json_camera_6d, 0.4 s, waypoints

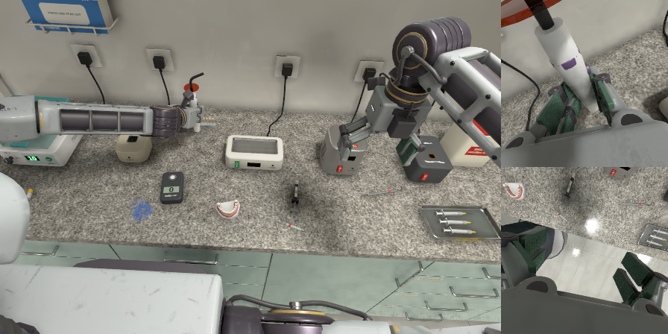R 249 -24 588, -4 65 76, 100 6 1, 112. L -189 -187 986, 20 -28 94, 97 22 -14, 24. Camera 743, 4 -65 -76
{"right": {"position": [0.249, -0.024, 0.588], "rotation": [0.037, -0.760, 0.649, 0.998, 0.055, 0.008], "gripper": 0.112}, "left": {"position": [-0.189, -0.187, 0.986], "rotation": [0.170, -0.935, -0.311, 0.966, 0.221, -0.136], "gripper": 0.024}}

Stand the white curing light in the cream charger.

{"right": {"position": [0.248, -0.024, 0.588], "rotation": [0.037, -0.761, 0.648, 0.998, 0.055, 0.008], "gripper": 0.112}, "left": {"position": [-0.244, -0.192, 0.924], "rotation": [0.168, -0.938, -0.304, 0.966, 0.218, -0.137], "gripper": 0.012}}
